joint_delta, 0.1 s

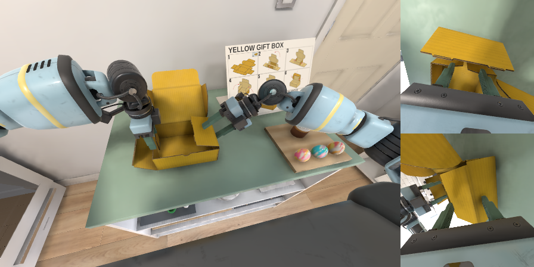R joints 94 53 -66 106 -69 57 -137, 504 -122 97, 3 79 -62, -3 -62 -79, 65. L joints 125 24 -94 95 -87 86 -21, 519 80 88, 2 -1 -100, 100 -3 2, 57. Torso joints 356. Base. Head -12 50. Camera 204 -17 453, 63 -13 -76, -21 -98 0

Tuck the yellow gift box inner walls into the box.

R601447415499389582630493 L486497489494493491497501 B500500500 E499500
